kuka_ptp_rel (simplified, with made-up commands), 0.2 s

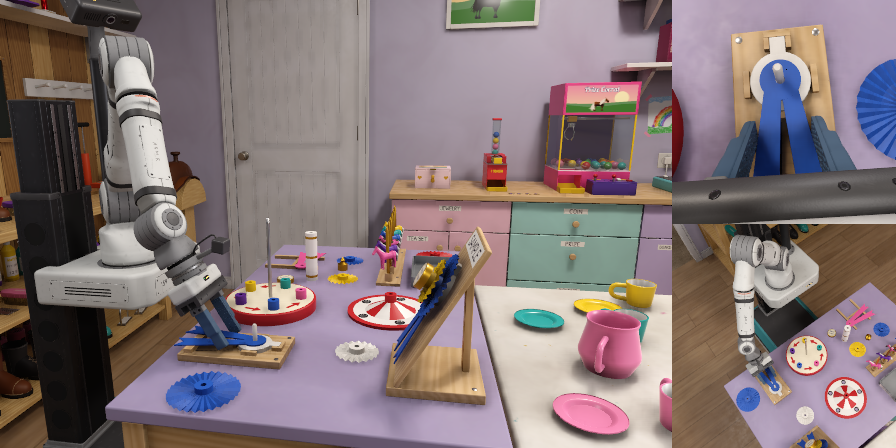R joints 50 33 115 -115 -25 -108, 476 -368 33, 50 0 -87, -1 -100 0, 50. Torso joints 396. Camera 813 -1141 415, -17 96 -22, 98 17 -1

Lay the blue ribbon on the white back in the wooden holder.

PTP_REL {A1 0.05, A2 0.01, A3 0.03, A4 0.07, A5 0.00, A6 -0.11}
GRIP(65.0)
